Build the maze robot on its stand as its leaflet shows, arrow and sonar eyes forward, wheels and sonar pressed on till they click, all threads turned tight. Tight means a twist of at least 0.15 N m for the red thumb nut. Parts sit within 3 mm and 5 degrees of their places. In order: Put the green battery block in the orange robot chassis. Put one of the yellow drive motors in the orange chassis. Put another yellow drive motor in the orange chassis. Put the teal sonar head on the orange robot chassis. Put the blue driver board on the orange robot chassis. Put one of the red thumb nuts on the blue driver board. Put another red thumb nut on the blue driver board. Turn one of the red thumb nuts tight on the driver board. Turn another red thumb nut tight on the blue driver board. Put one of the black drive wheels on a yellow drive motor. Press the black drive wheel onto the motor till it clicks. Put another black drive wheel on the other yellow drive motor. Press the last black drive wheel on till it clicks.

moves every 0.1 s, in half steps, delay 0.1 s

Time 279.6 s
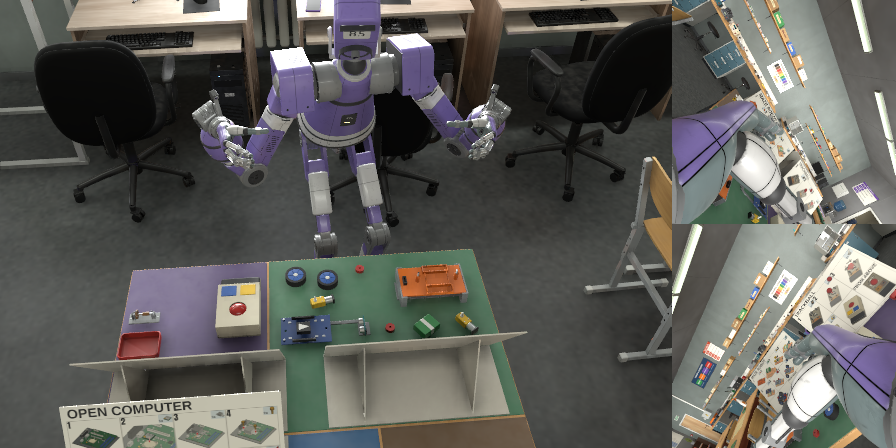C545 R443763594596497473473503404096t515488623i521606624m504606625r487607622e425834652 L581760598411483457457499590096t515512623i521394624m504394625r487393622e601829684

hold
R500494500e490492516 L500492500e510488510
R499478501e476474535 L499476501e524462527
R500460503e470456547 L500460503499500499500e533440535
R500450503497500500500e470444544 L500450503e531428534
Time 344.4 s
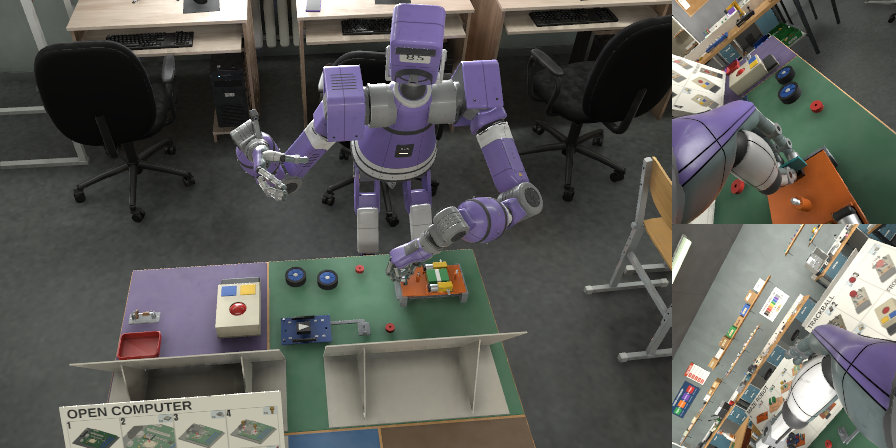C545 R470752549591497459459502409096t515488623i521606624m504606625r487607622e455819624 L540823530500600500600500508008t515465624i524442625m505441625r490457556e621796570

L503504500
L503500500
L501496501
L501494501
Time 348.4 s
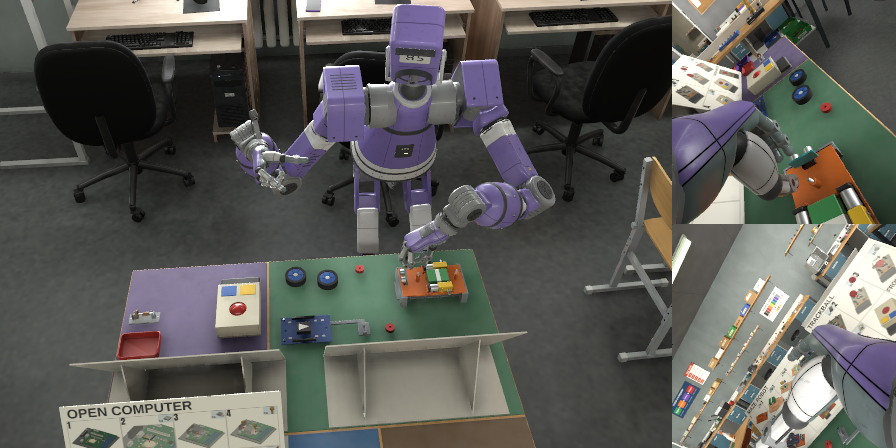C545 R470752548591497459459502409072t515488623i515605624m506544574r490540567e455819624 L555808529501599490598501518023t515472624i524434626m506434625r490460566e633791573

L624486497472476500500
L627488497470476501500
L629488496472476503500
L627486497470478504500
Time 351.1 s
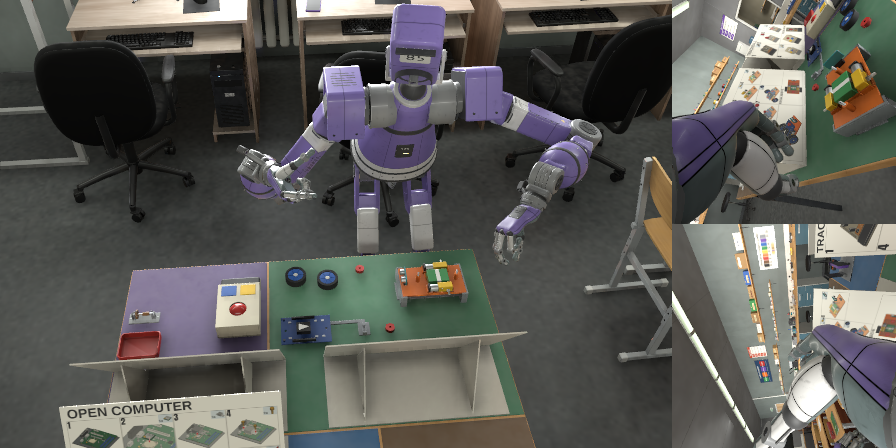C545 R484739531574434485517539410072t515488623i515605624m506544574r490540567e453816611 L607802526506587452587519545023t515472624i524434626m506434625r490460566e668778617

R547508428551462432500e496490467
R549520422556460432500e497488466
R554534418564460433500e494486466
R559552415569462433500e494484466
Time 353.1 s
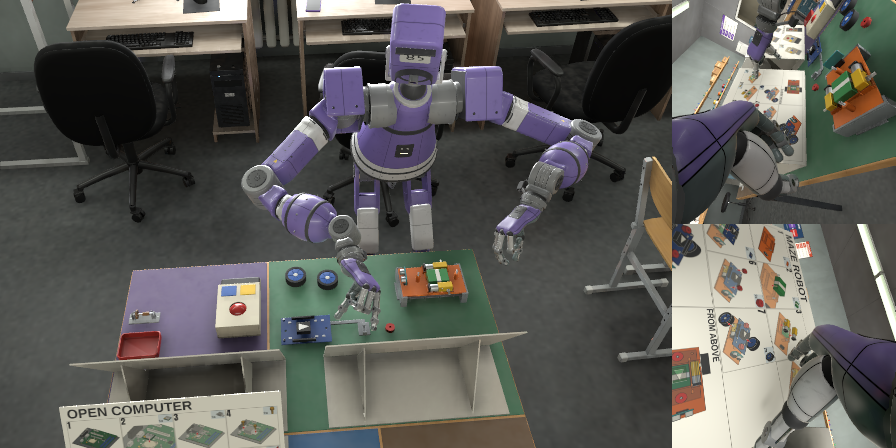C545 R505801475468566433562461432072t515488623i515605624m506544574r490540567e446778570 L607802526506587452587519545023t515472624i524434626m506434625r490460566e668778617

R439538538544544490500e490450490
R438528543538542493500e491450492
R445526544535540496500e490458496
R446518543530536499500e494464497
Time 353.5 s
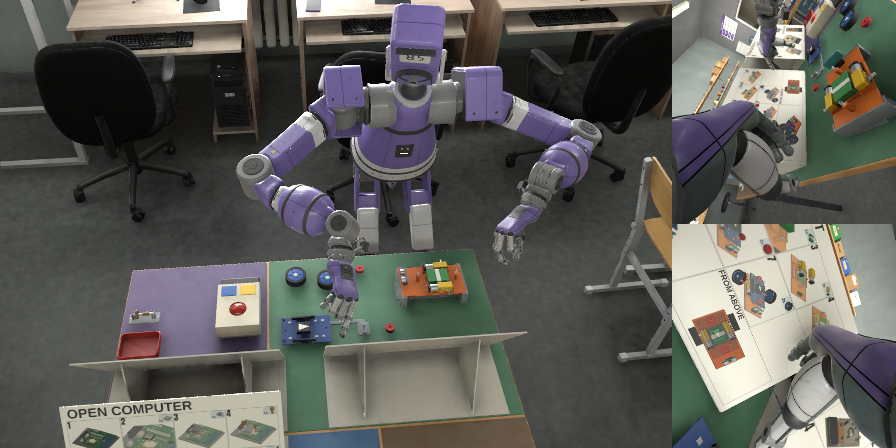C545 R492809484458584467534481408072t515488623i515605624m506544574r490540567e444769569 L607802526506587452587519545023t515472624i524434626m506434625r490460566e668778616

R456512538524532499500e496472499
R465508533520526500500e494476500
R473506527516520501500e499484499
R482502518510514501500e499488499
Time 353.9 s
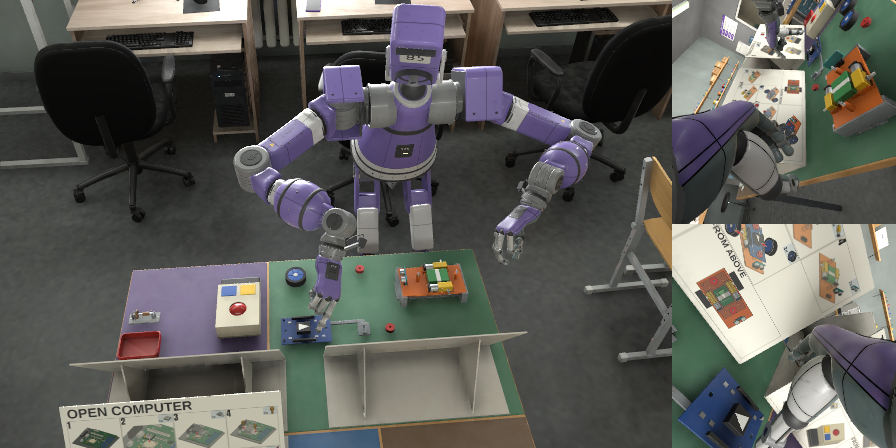C545 R483812493454588491514496401072t515488623i515605624m506544574r490540567e443764569 L607802526506587452587519545023t515472624i524434626m506434625r490460566e668778617

R490502510506508500500
hold
R500498500
hold
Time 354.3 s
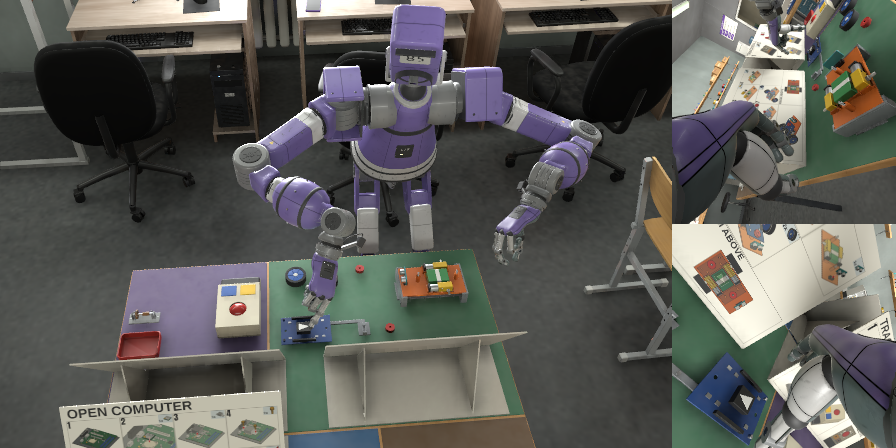C545 R481812495453588496509500400072t515488623i515605624m506544574r490540567e443763569 L607802526506587452587519545023t515472624i524434626m506434625r490460566e668778616

hold
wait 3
R500514500t500501501i500494502
R500528500t500507502i500487502
R500538500t500512501i500484501
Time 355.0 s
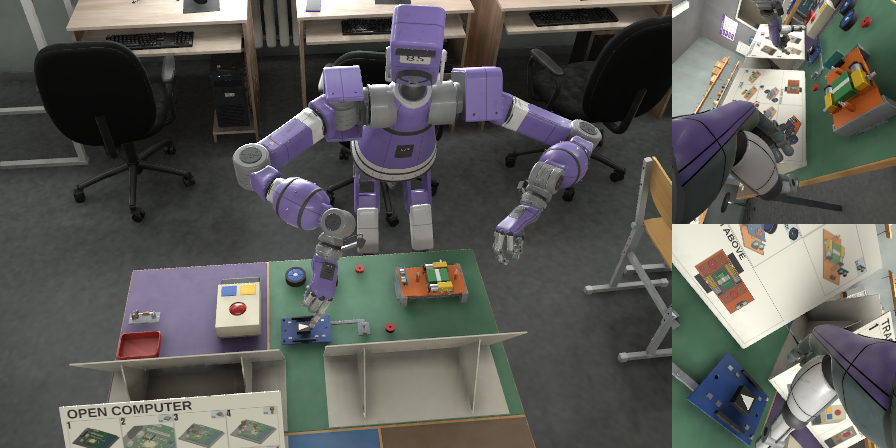C545 R481815495453588496509500400067t515489624i515599625m506544574r490540567e443764569 L607802526506587452587519545023t515472624i524434626m506434625r490460566e668778616

R500536500t500512501i500488500
R501522499t500510500i500490500
Ri500488500
R500500500t500505499i500489500
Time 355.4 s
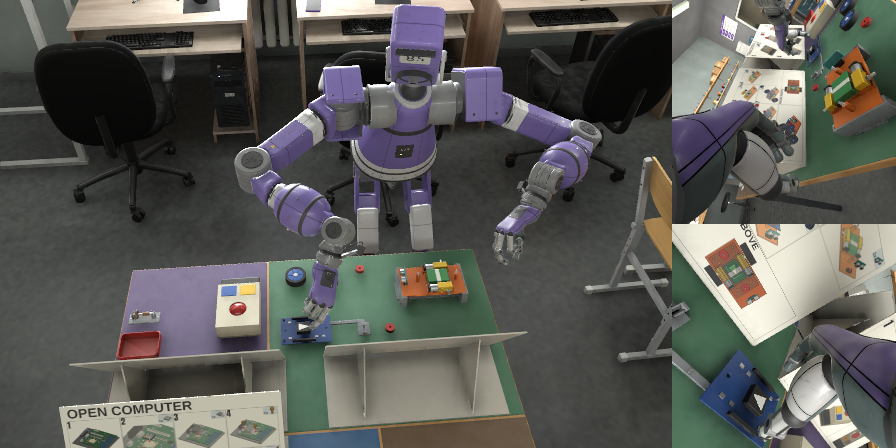C545 R481819495453588496509500400045t515504625i515583626m506544574r490540567e443766569 L607802526506587452587519545023t515472624i524434626m506434625r490460566e668778616

Rt500509500i500489500
Rt500510500i500495500
Rt500509500i500496500
Rt500509500
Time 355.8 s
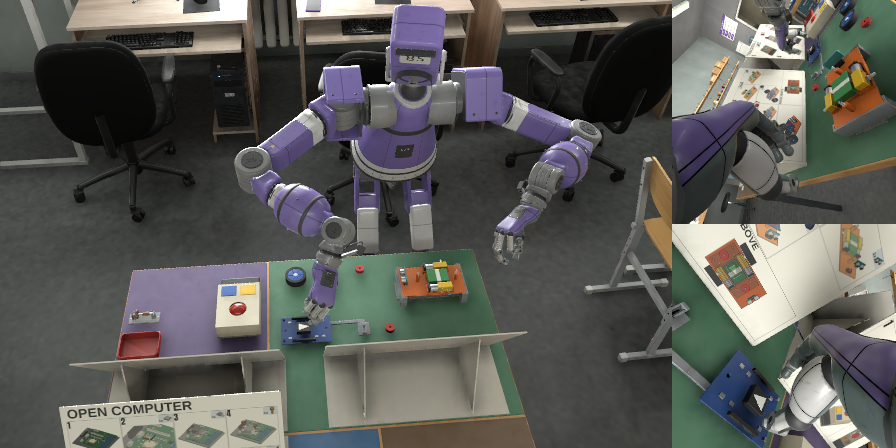C545 R481819495453588496509500400030t515513625i515573626m506544574r490540567e443766569 L607802526506587452587519545023t515472624i524434626m506434625r490460566e668778616

Rt500500499i500496499
Rt501512498i502485497m500500499r500501498
Rt500502500i500499500m500500501r500501500
R497506500t500504501i499504501m500500501
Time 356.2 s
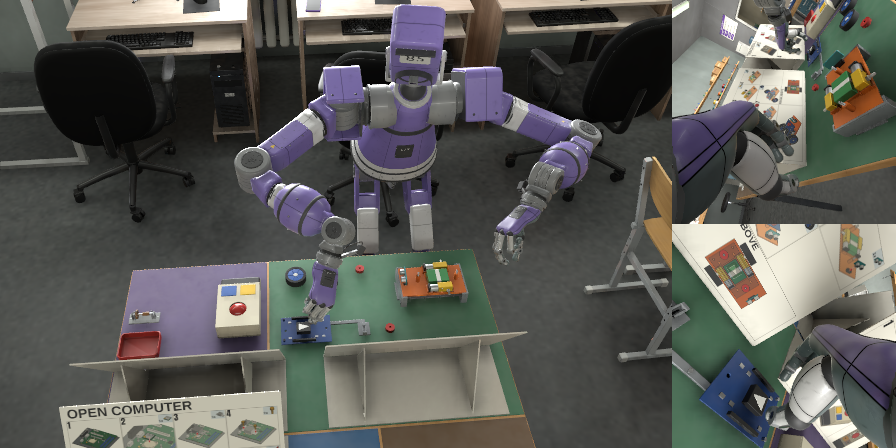C545 R481819495453588496509500400016t516522624i516564624m506544574r490541565e443766569 L607802526506587452587519545023t515472624i524434626m506434625r490460566e668778616

R494516500m500500501r500500501
R490530499i499503500
R487538499t500501500
R486542500
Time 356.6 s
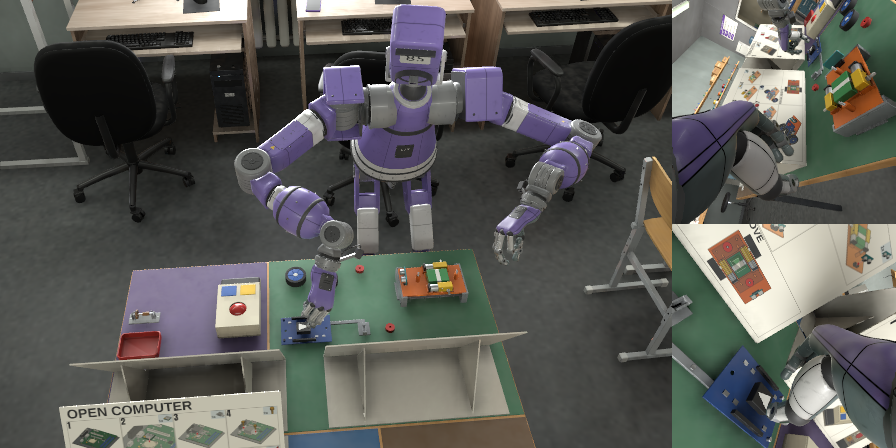C545 R479825495453588496509500400021t515522625i515571625m506544575r490541566e443768570 L607802526506587452587519545023t515472624i524434626m506434625r490460566e668778616

R487538499t500500499
R489534500
R492526500
R494518500
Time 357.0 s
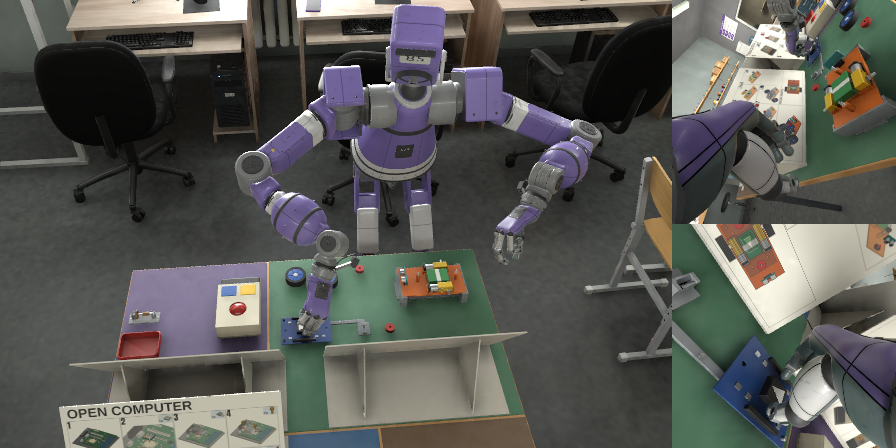C545 R477832495453588496509500400021t515522624i515571625m506544575r490541566e443771571 L607802526506587452587519545023t515472624i524434626m506434625r490460566e668778616

hold
R500502500
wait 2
Rt500505500i500495500
Rt499510500i500490500
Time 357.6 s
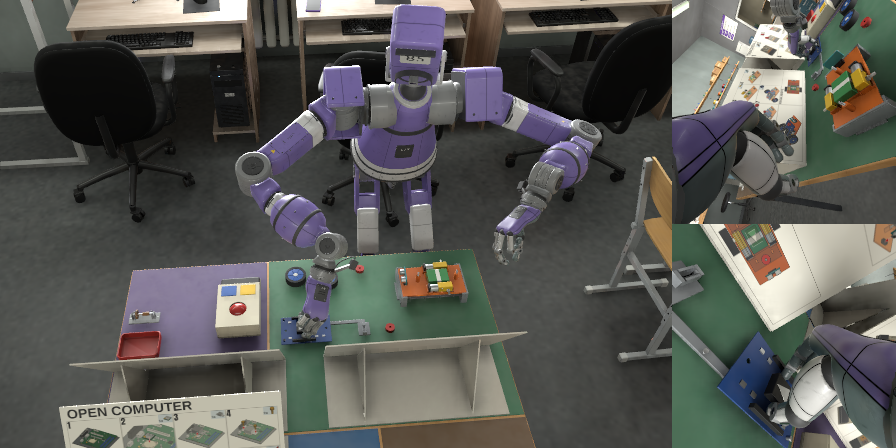C545 R476833495453588496509500400020t515522624i515571625m506544575r490541566e443771571 L607802526506587452587519545023t515472624i524434626m506434625r490460566e668778616

Rt500507499i501493499m500500499r500500499
Rt501514497i502486496m500500497r500500497
Rt502518495i503482494
Rm500500497r500500497
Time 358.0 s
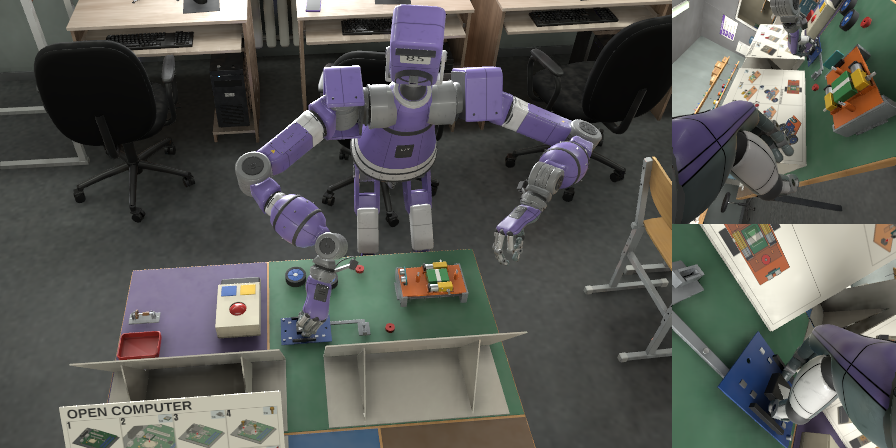C545 R476833495453588496509500400014t515526624i515567625m506544573r490541564e443771571 L607802526506587452587519545023t515472624i524434626m506434625r490460566e668778616

Rt502520494i502481494m500500497r500500497
Rm500500497
Ri503481494m500500497r500500497
Rm500500497r500501497
hold
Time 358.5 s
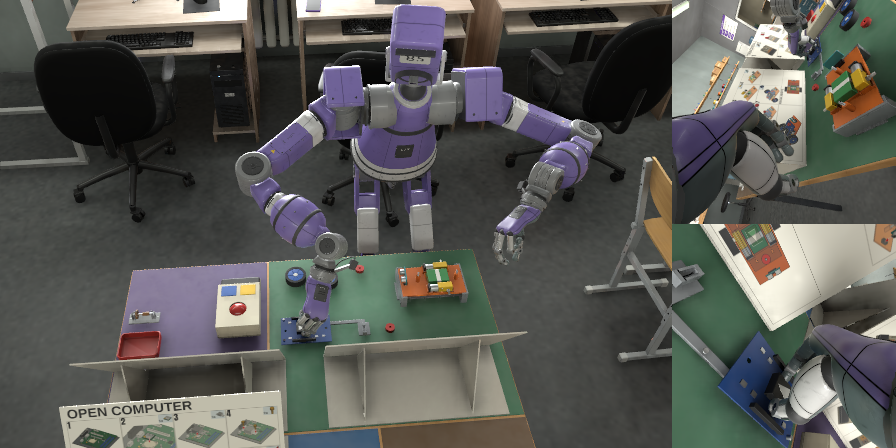C545 R476833495453588496509500400013t515527624i515566625m506544568r490541560e443771571 L607802526506587452587519545023t515472624i524434626m506434625r490460566e668778616

Rm500500497r500501497
hold
Rm500500497r500501498
hold
R500494500
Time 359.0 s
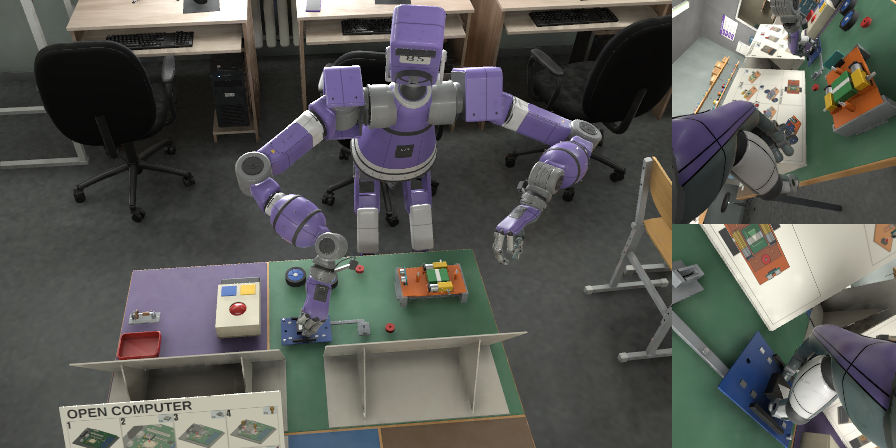C545 R476833495453588496509500400013t515527624i516566625m506544564r490543556e443771571 L607802526506587452587519545023t515472624i524434626m506434625r490460566e668778616

R501482499m500501499e500486497
R506466500
R510456501501498499500
R514452506506490497500
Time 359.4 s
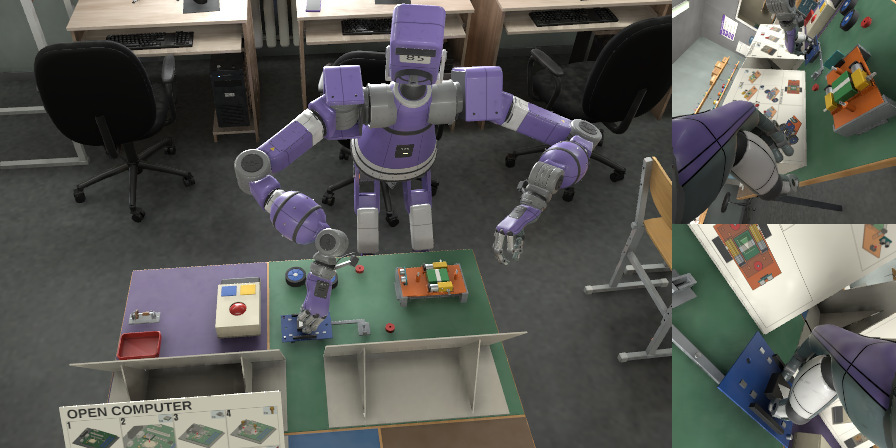C545 R478827495454589496509500400013t515527624i516566625m506545563r490543556e442768571 L607802526506587452587519545023t515472624i524434626m506434625r490460566e668778617

R520446506511478494500
R527448510517466491500
R530448513521458487500t503521494i503480494
R531452514523452486500t503522493i503478493
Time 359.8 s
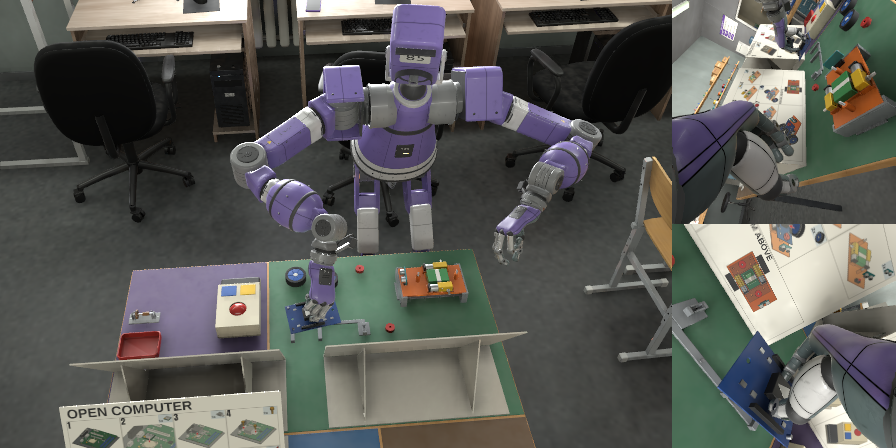C545 R483816497460591496531510405013t515527624i516566625m506545563r490543556e440763573 L607802526506587452587519545023t515472624i524434626m506434625r490460566e668778617

R534454514521450484500
R538460515520448483500
R541470518520448483500
R545480520518448484500e504488493
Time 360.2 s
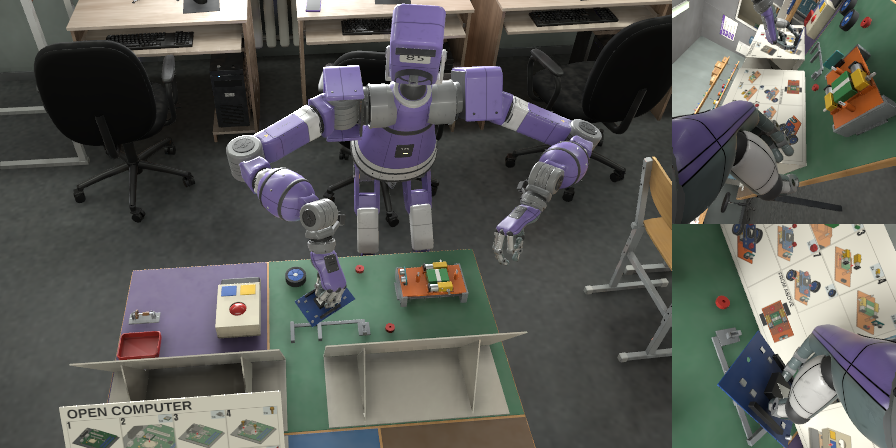C545 R491809500471596497564517425013t516527624i515566625m506545563r490543556e438759574 L607802526506587452587519545023t515472624i524434626m506434625r490460566e668778617

R550488521516448484500
R552494521514446483500
R554496523514446483500
R552500524511446483500
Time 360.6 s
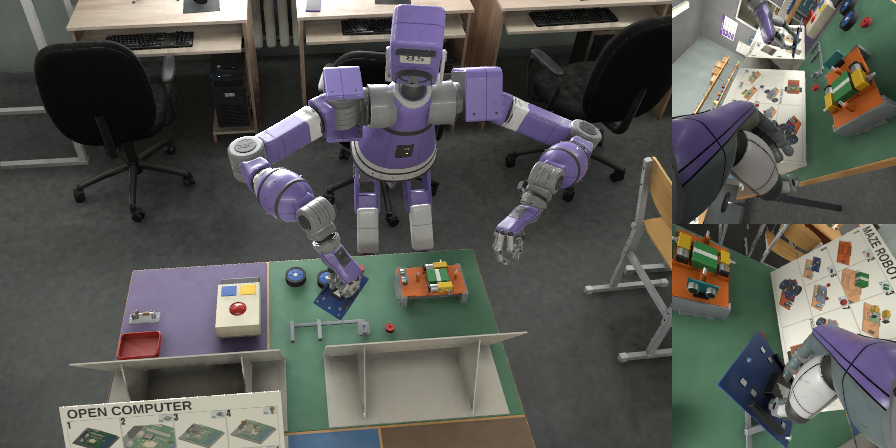C545 R502807505483599498589514456013t516527624i515566625m506545563r490543556e441760571 L607802526506587452587519545023t515472624i524434626m506434625r490460566e668778616

R552502524508446483500
R555500524507444484500
R555500524506444483500
R555500524506446483500e534512472 L500500500
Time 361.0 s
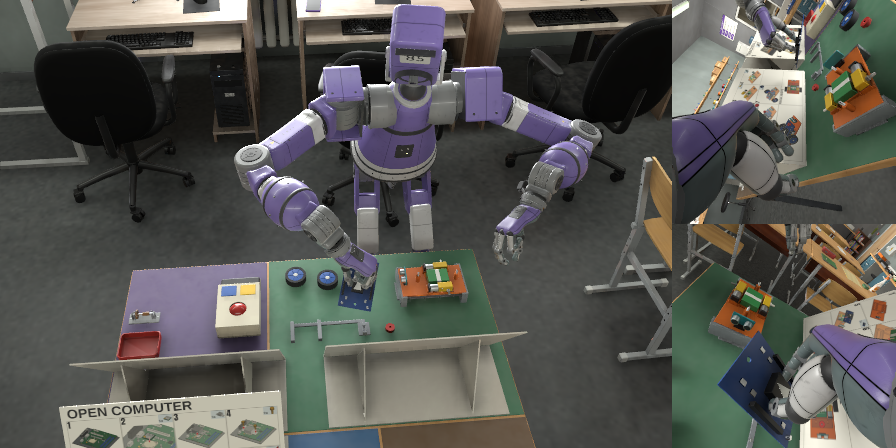C545 R514807510495600499600505494013t516527624i515566625m506545563r490543556e446763566 L607802526506587452587519545023t515472624i524434626m506434625r490460566e668778616

R552502524503446483500
R555500524500444483500
R555502524500444483500
R555500524497444483500
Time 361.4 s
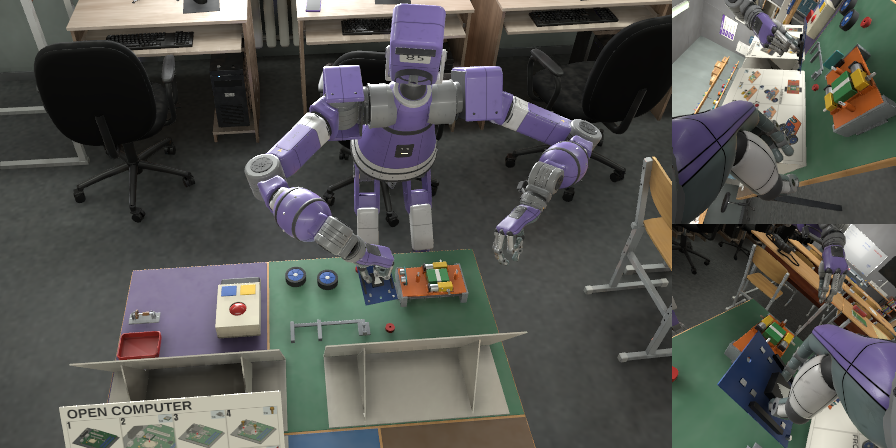C545 R525807515508600501594493533013t516527624i515566625m506545563r490543556e454767560 L607802526506587452587519545023t515472624i524434626m506434625r490460566e668778617

R554500523494448483500
R554502525494446483500e547508473
R555500524493446482500e551508474
R555498524491446483500e554510474
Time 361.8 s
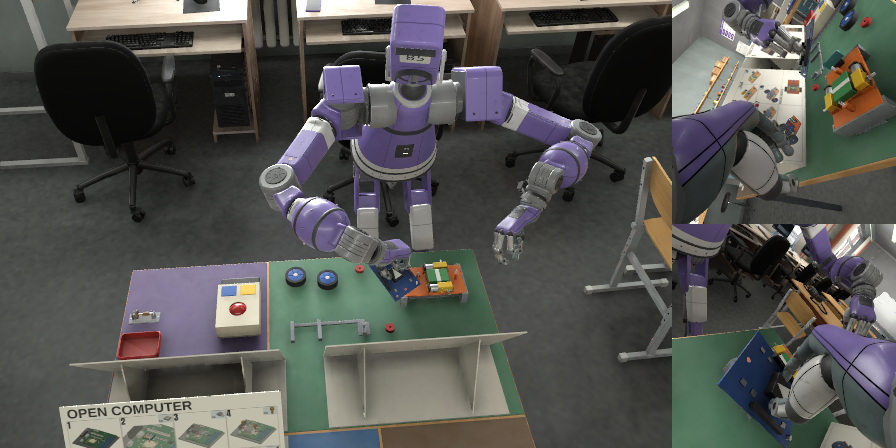C545 R537807520520598501573484566013t516527624i515566625m506545563r490543556e464769554 L607802526506587452587519545023t515472624i524434626m506434625r490460566e668778617

R555500524489446483500e555512479
R552504524486448483500e552506479
R554502523484448482500
R554504523484450482500
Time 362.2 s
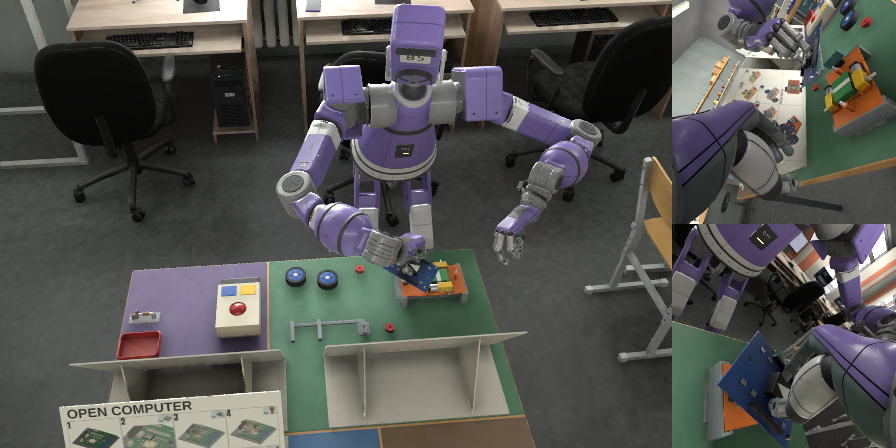C545 R548807525532595502541484590013t516527624i515566625m506545563r490543556e475771550 L607802526506587452587519545023t515472624i524434626m506434625r490460566e668778617

R555504524483448483500
R554506525482450482500
R551510523480454483500
R540516517483464486500
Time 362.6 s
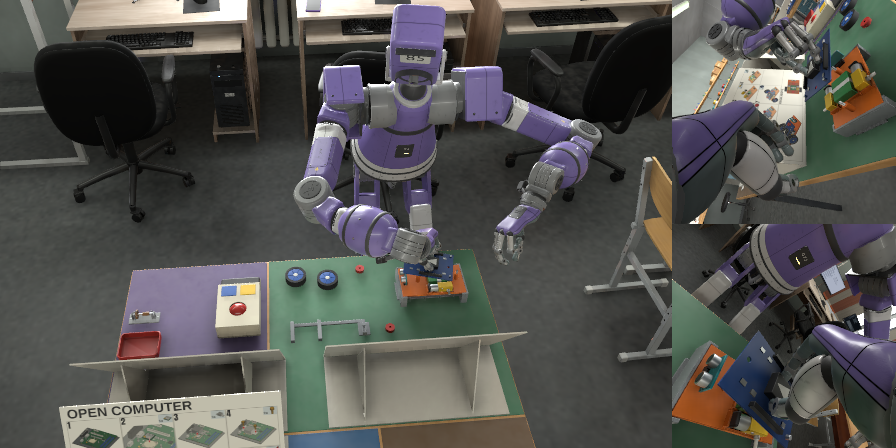C545 R560808530543590503506494600013t516527624i515566625m506545563r490543556e486773548 L607802526506587452587519545023t515472624i524434626m506434625r490460566e668778616

R530528513487472490500
R517534508494484494500
R507534504
R500524500
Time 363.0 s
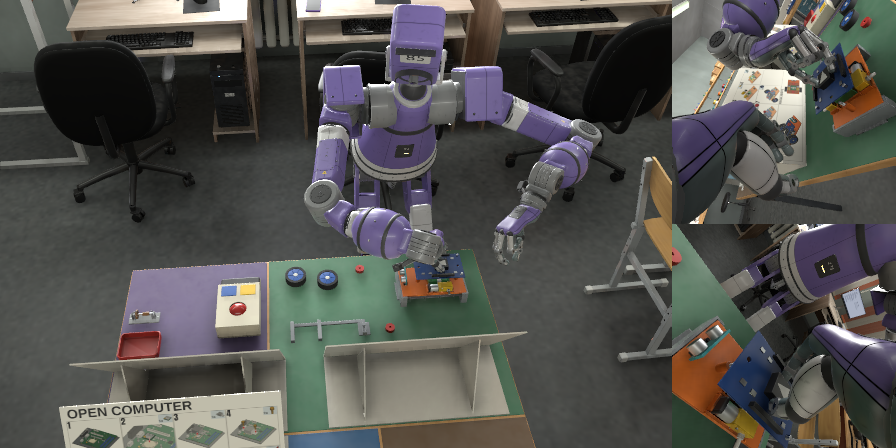C545 R564814531547588504492499600013t516527624i515566625m506545563r490543556e490776548 L607802526506587452587519545023t515472624i524434626m506434625r490460566e668778617

Re497498500
R500502500
hold
hold
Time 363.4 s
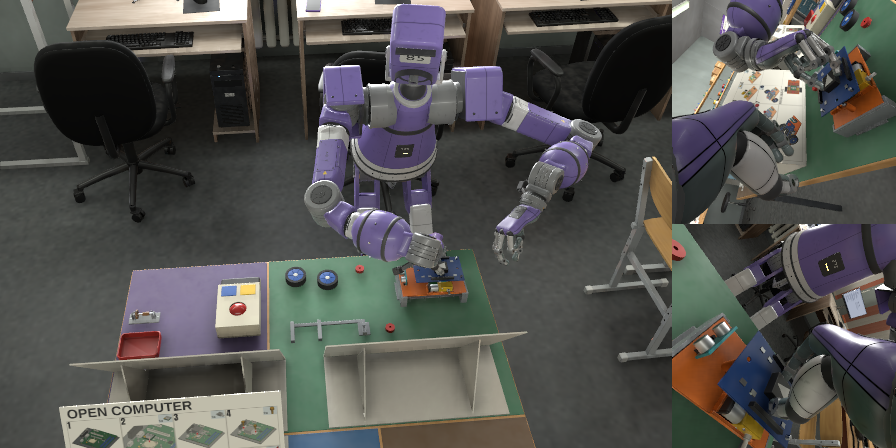C545 R564816531546588504492499600013t516527624i515566625m506545563r490543556e490775548 L607802526506587452587519545023t515472624i524434626m506434625r490460566e668778617

R499500499499498499500
R500500497
R501502499499498499500
R501506499
R500508500
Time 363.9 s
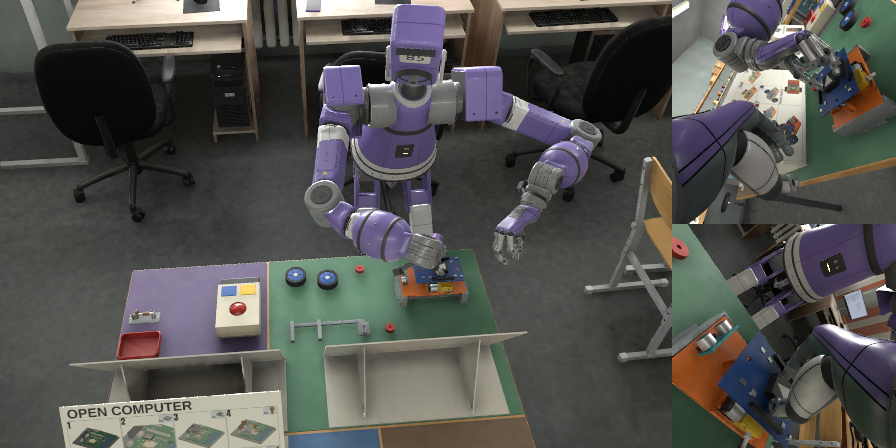C545 R564816531547588504491500600013t516527624i515566625m506545563r490543556e490776548 L607802526506587452587519545023t515472624i524434626m506434625r490460566e668778617

R500508500
R500508500
R500510500
R500510500
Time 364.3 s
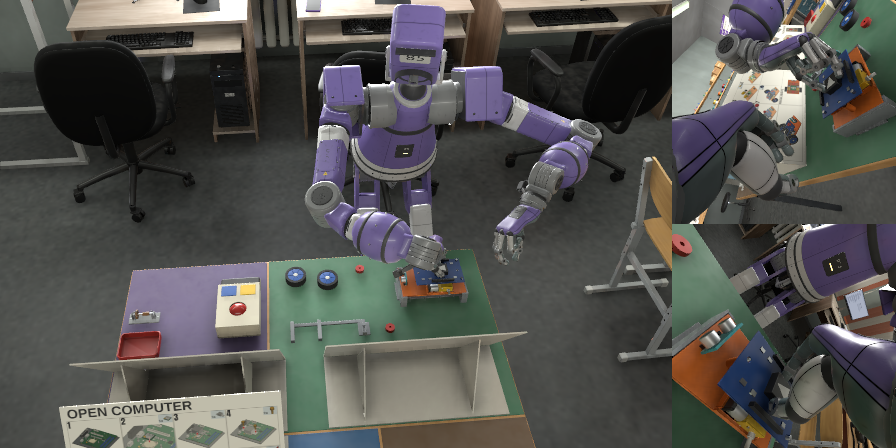C545 R564818531547588504491500600013t516528624i515566625m506545563r490543556e490777548 L607802526506587452587519545023t515472624i524434626m506434625r490460566e668778617

R500510500
R500508500
R500508500
R500506500t501522493i503478492
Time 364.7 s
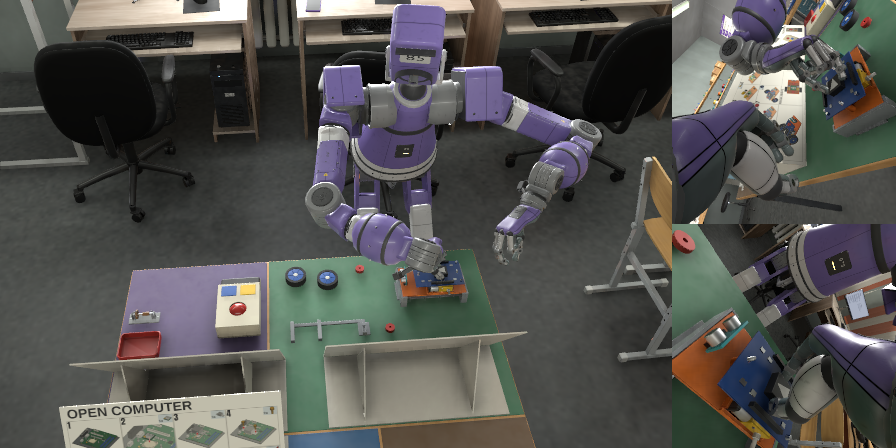C545 R564820531547588504491500600013t516527624i515566625m506545563r490543556e491778548 L607802526506587452587519545023t515472624i524434626m506434625r490460566e668778617

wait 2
Rt501511497i502489497
Rt501500500i501500500
Rt500499500i500501500
Rt500499500i500501500
Rt500498500i500502500
Rt500497500i500502500
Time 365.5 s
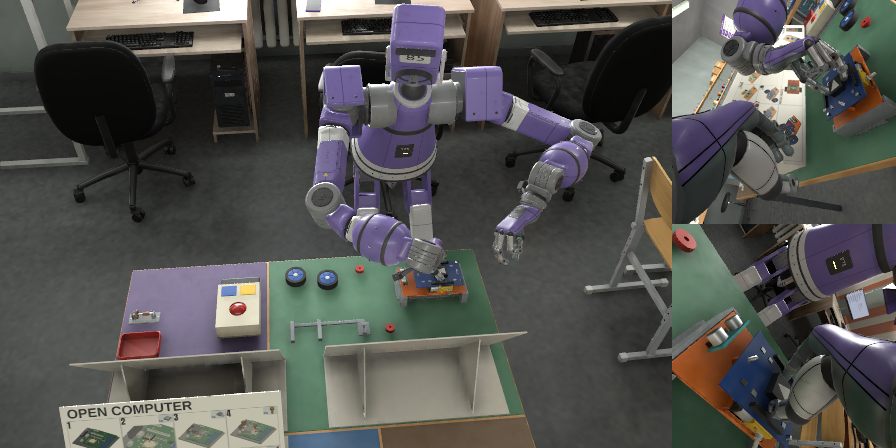C545 R564820531547588504491500600018t515524624i515569625m506545563r490543556e490778548 L607802526506587452587519545023t515472624i524434626m506434625r490460566e668778617

Rt501497500i500503500
Rt501497500i500503500
Ri500503500
Rt501498500
R497496500
R492486500
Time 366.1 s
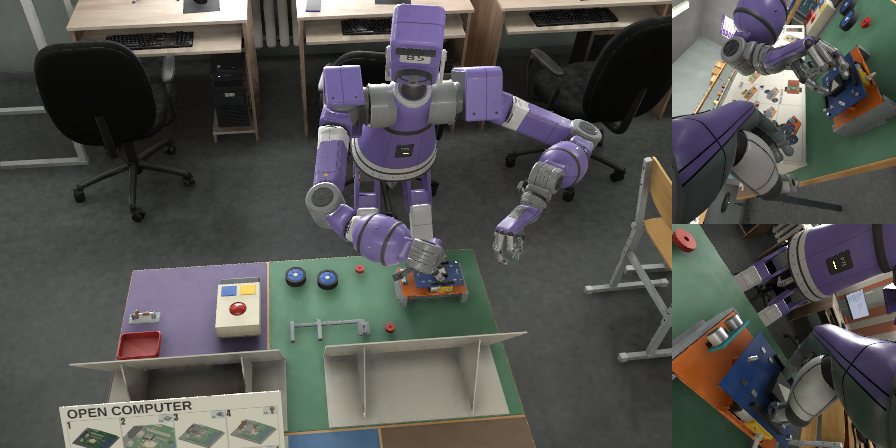C545 R564820531547588504491500600021t515523624i515572625m506545563r490543556e490778548 L607802526506587452587519545023t515472624i524434626m506434625r490460566e668778617

R486470497m500499511r500497510
R482458499t500505499i501495499r500498509
R476454501503506503500t500511498i501489498m500500506r500499505
R467460504507514504500t499502500i500498500m500500503r500500502
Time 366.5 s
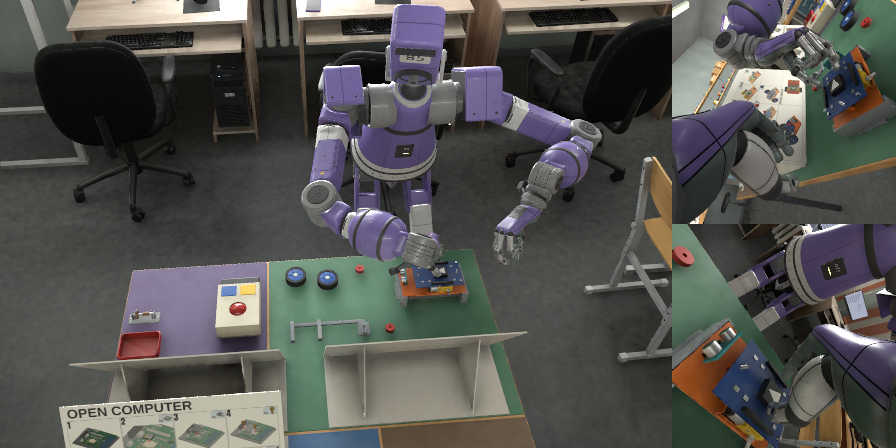C545 R560813531547588504492500600014t516526623i516568624m506544572r490540564e487775548 L607802526505587452587519545023t515472624i524434626m506434625r490460566e668778617

R459468507511526508500t499496501i499504501r500500502e451486507
R449478514517536514500m500500502e436490513
R442486518520544517500e428496521
R438492520521548518500e421500528
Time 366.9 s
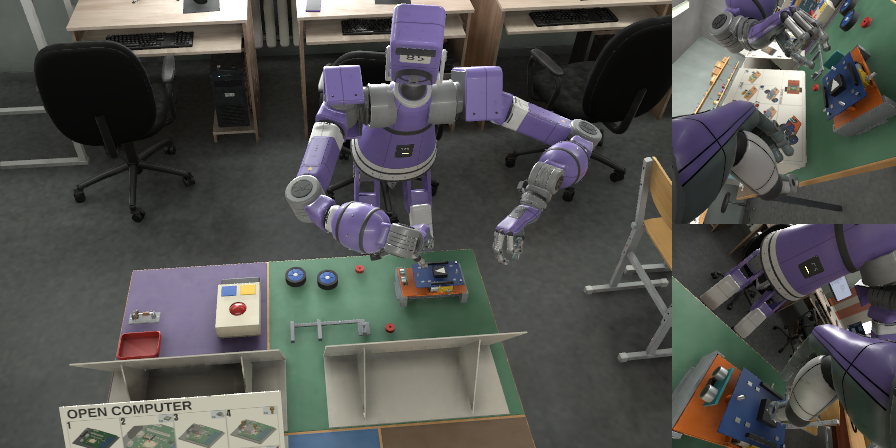C545 R550808534539592503517490598019t515523624i515571625m506544574r490540566e474773551 L607802526505587452587519545023t515472624i524434626m506434625r490460566e668778617

R436492519518550518500
R435498520518552518500
R436498519516554518500
R438500520516554518500
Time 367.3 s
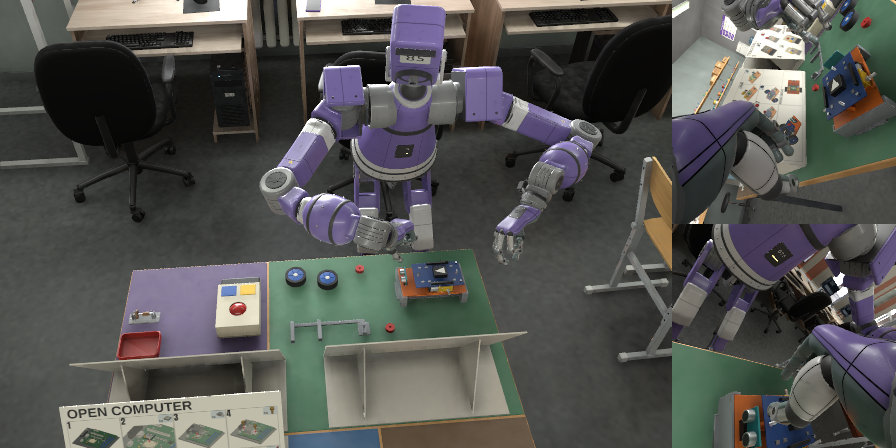C545 R537807537527596502553483583020t515523624i515571625m506544574r490540566e457772559 L607802526505587452587520545023t515472624i524434626m506434625r490460566e668778617

R438504520513552518500
R442512518511552517500e429480557
R446522517509554517500
R452534514506554517500
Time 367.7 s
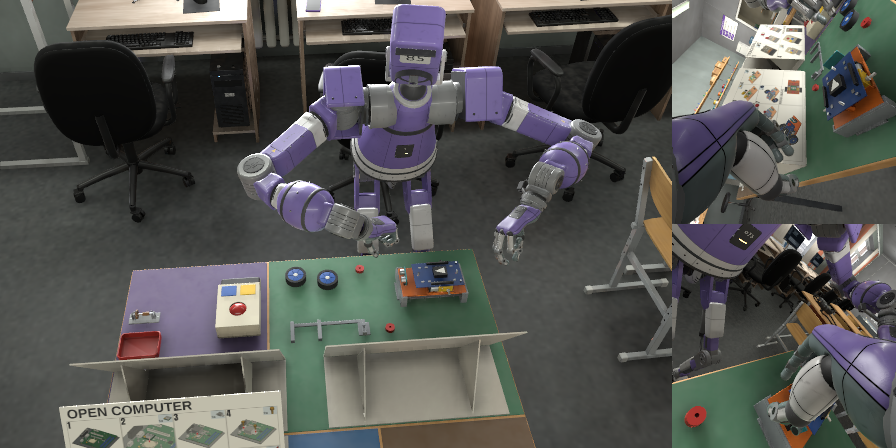C545 R524809541515599501582487555020t515523624i515571625m506544574r490540566e443769571 L607802526505587452587520545023t515472624i524434626m506434625r490460566e668778617

R456544513506554517500
R462548513504552516500
R466546511501548516500
R472538509501538513500
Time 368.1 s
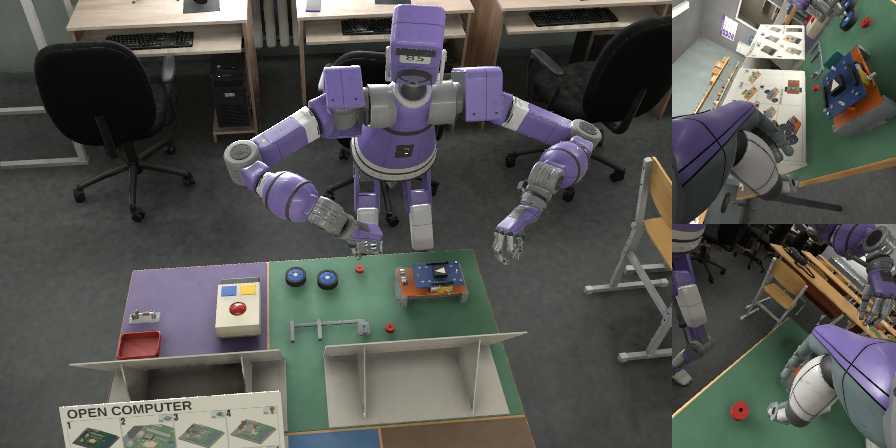C545 R515819544503600500598497520020t515523624i515571625m506544574r490540566e434768582 L607802526505587452587519545023t515472624i524434626m506434625r490460566e668778617

R482524507500526508500
R492512503
hold
hold
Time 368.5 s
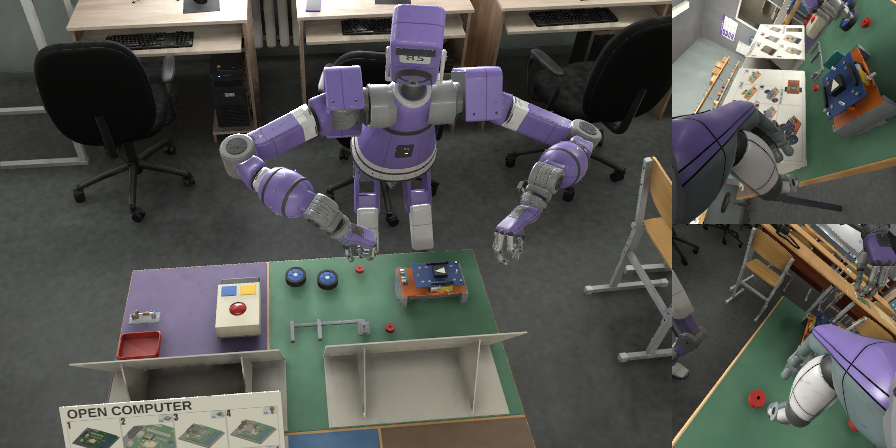C545 R513822545500600500600500509020t515523624i515571625m506544574r490540566e432767585 L607802526506587452587519545023t515472624i524434626m506434625r490460566e668778617

hold
R499512501t500499500i500501500
R499524504
R499536507
R499538507
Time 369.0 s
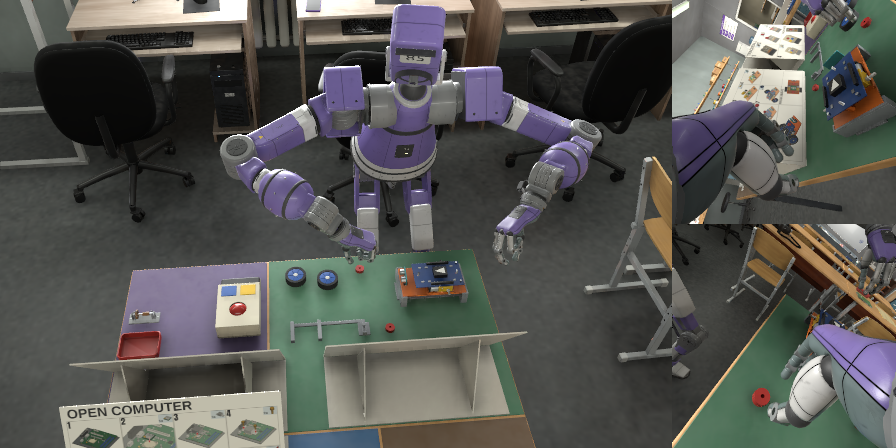C545 R512827545500600500600500509021t514522624i515572625m506544574r490540566e432768585 L607802526506587452587519545023t515472624i524434626m506434625r490460566e668778617

R499540507
R499538507
R499532507
R500522506
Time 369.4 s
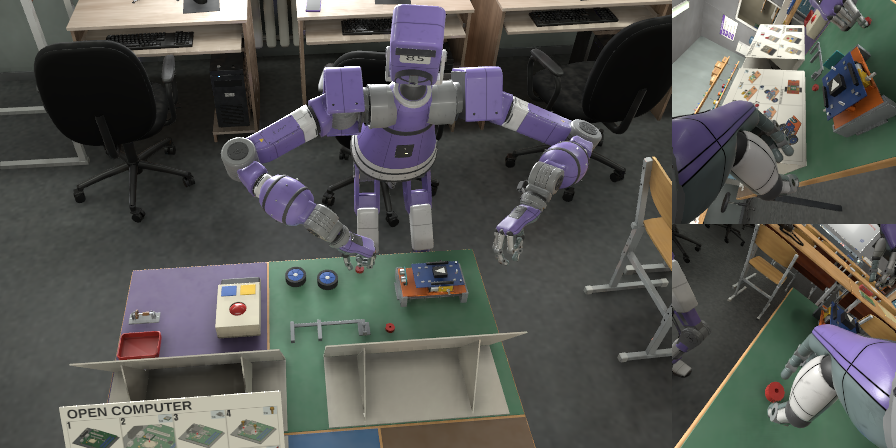C545 R512834547500600500600500509021t514522624i515572625m506544574r490540566e432771586 L607802526506587452587519545023t515472624i524434626m506434625r490460566e668778617

R500512503
hold
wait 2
Rt500505500i500494500
Rt500510500i500490500
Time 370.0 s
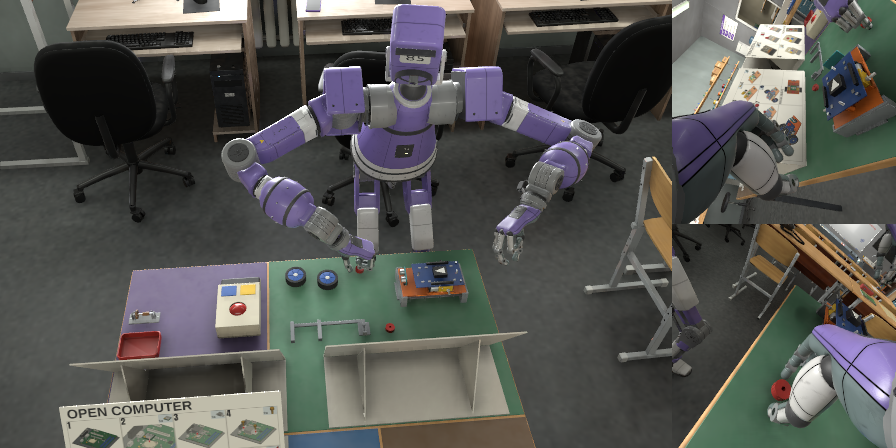C545 R512836547500600500600500509021t514522624i515572625m506544574r490540566e432771586 L607802526506587452587519545023t515472624i524434626m506434625r490460566e668778617

Rt501505499i501495499r500500499
Rt501500500i500499500r501500500
Rt501500500i500498500
Rt501507499i501491499m500500499r500500499
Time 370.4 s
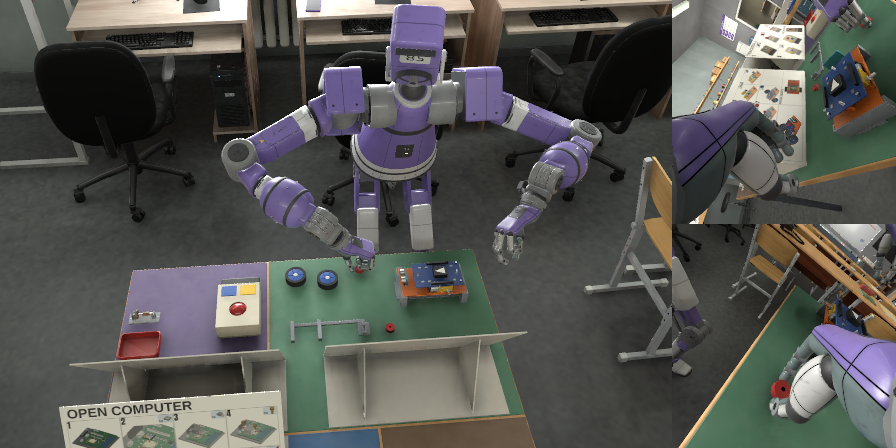C545 R512836547500600500600500509012t515527624i515566625m506544574r490540566e432771586 L607802526506587452587519545023t515472624i524434626m506434625r490460566e668778617

Rt501514497i502485496m500500497r500500497
Rt500501500i500499500m500500501r499500500
Rt500506498i500494498m499500500r499500500
Rt501513496i502488496m500500497r500501498
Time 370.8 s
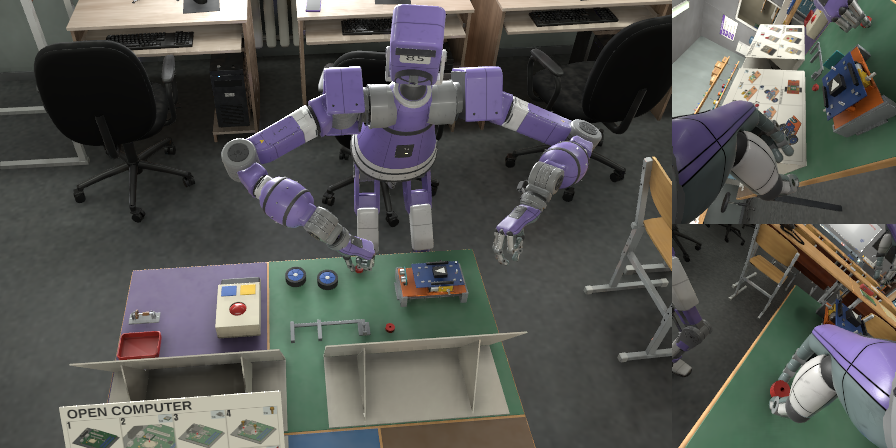C545 R512836547500600500600500509009t515529624i516563625m506544573r490540565e432771586 L607802526506587452587519545023t515472624i524434626m506434625r490460566e668778617

Rt501516495i502484494m500500497r500500497
Rm500500497
Rt502516496m500500497r500500497
hold
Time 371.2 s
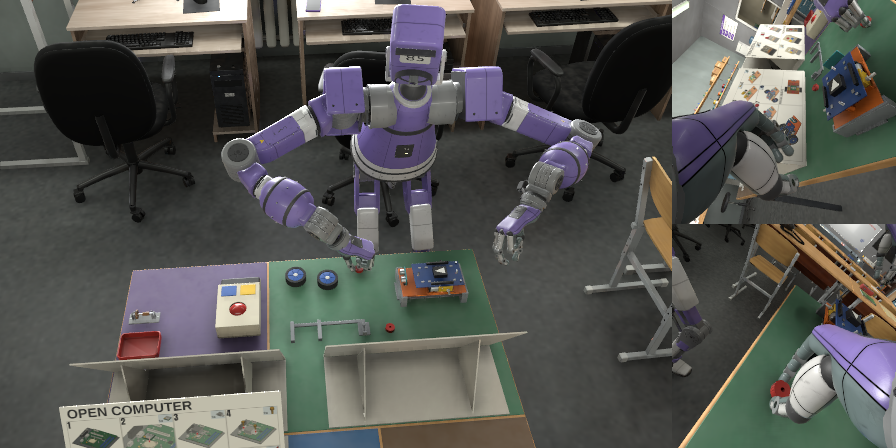C545 R512836547500600500600500509008t515530624i515562625m506544570r490541562e432771586 L607802526506587452587519545023t515472624i524434626m506434625r490460566e668778617

Rm500500497r500501497
hold
Rt502516495m500500497r500501497
hold
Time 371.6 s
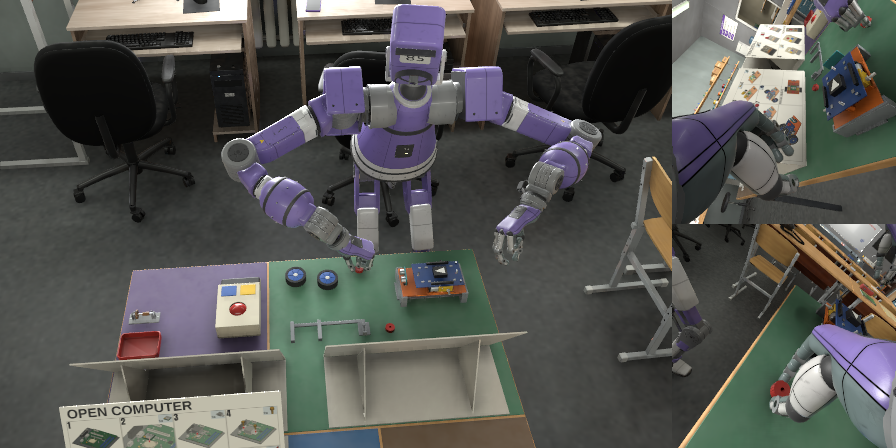C545 R512836547500600500600500509008t515530624i515562625m506544566r490542558e432771586 L607802526506587452587519545023t515472624i524434626m506434625r490460566e668778617

Rm500500497r500501498
hold
hold
R501488499
R500474497e497482497
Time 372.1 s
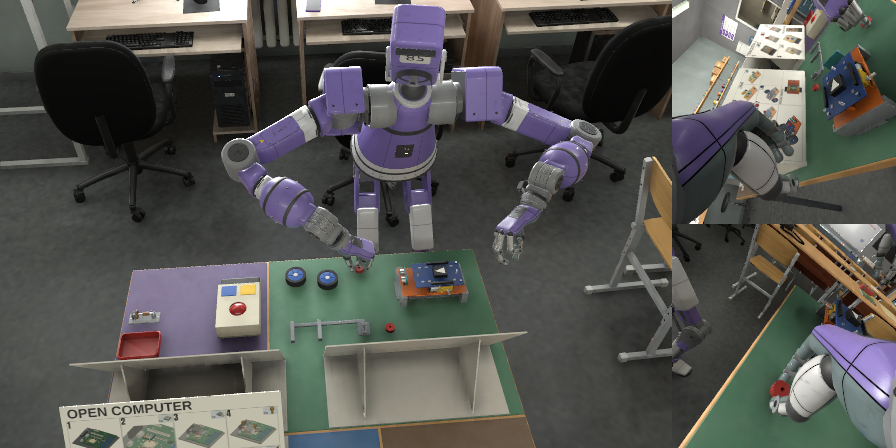C545 R512836547500600500600500509008t515530624i515562625m507544563r490543556e432771586 L607802526506587452587519545023t515472624i524434626m506434625r490460566e668778617

R503458494e497480497
R507446493
R523430489
R538420482
